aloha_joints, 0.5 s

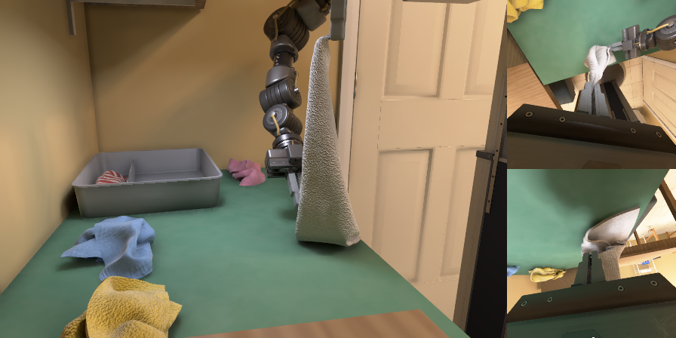R joints 53 21 -120 77 -3 7 48, 405 -14 60, -1 74 -67, -100 -2 0, 4. L joints 107 9 -112 126 -65 2 -5, 385 85 374, 1 0 -100, -49 -87 0, 3. Torso joints 943. Base. Camera 617 674 301, -16 -96 -24, -99 16 0
[1.870, 0.159, -1.960, 2.207, -1.129, 0.039, -0.080, 0.03, 0.932, 0.366, -2.094, 1.352, -0.057, 0.122, 0.834, 0.03, 0.943, 0.000, 0.000, 0.000]

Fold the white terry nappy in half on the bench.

[1.868, 0.158, -1.961, 2.206, -1.129, 0.037, -0.078, 0.00, 1.001, 0.411, -2.130, 1.473, -0.086, 0.037, 0.863, 0.01, 0.944, 0.000, 0.000, 0.000]
